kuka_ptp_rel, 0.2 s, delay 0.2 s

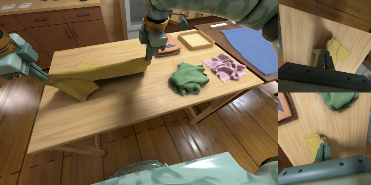R joints 117 33 -89 101 128 -109 7, 552 -121 147, 17 3 -99, -98 -12 -17, 4. L joints 105 58 -72 116 133 -126 20, 508 269 150, 18 2 -98, 98 12 18, 4. Torso joints 191. Base. Head -11 56. Camera 205 -13 411, 55 -11 -83, -19 -98 0

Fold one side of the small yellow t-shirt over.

R: PTP_REL {A1 3.51, A2 1.50, A3 0.62, A4 4.07, A5 0.87, A6 -0.43, A7 2.94}
R: GRIP(1.6)
L: PTP_REL {A1 4.26, A2 1.41, A3 0.16, A4 3.32, A5 2.64, A6 -1.14, A7 2.88}
L: GRIP(0.8)
